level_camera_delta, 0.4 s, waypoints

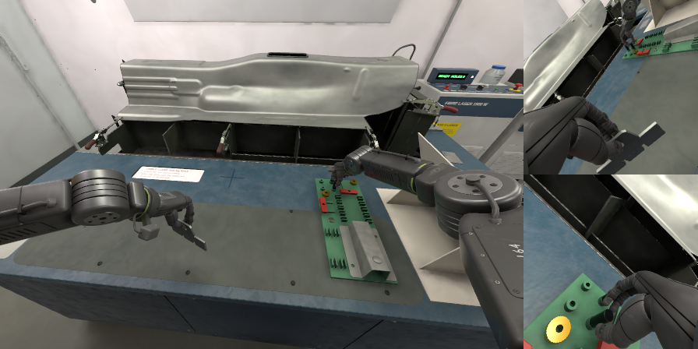R 294 526 578, 0 100 0, 9 0 100, 24, tips 13 21 104, 20 58 105, 5 58 105, -8 34 55, -18 33 50. L -184 397 285, 1 100 0, -50 0 -87, 0, tips 13 -32 104, 19 -44 106, 5 -45 105, -8 -36 47, -18 -35 43. Base. Head 0 40. Camera 1334, 0 65 76, 100 0 0

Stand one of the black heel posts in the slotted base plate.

R500504500500500500499t500500500m500500500r500500500l500500499 L500499500500500500499t503484494i498510495m500506497r500500500l500500500 B500500500 E501500
